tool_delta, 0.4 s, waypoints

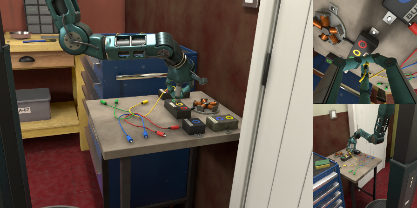R 94 365 1030, 1 93 37, -93 14 -33, 6, tips 0 -6 148, 10 6 151, -14 8 153. Base. Camera 1246, 1 36 93, 100 -3 0

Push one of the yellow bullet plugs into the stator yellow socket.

R465478516492491488513t500514491i474485479m531482477 B500500500
